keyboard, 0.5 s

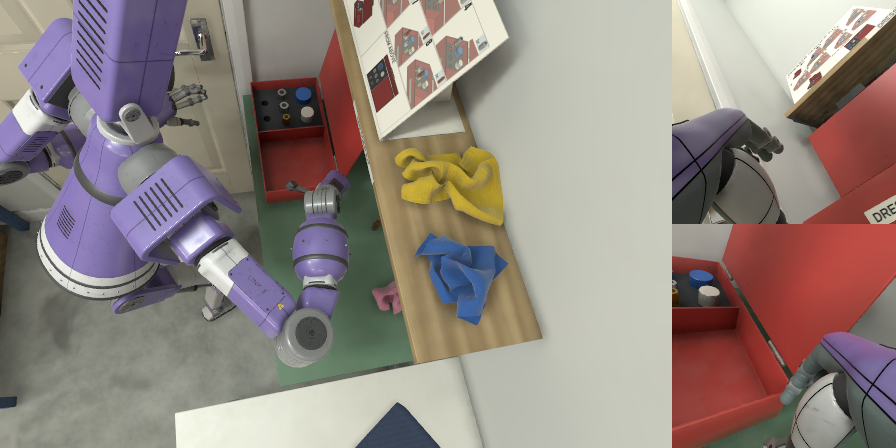R 72 999 473, -18 97 14, 59 -1 81, 21, tips 15 22 124, 15 73 126, 6 43 74, -10 40 66. L -289 1012 723, 83 37 41, -34 93 -16, 96, tips 15 12 123, 21 -106 124, 4 -106 125, -13 -107 122. Base. Camera 1113, 10 93 36, 99 -11 0

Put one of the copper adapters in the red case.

R> d86 f20 s46 k5 q9 l10 x1
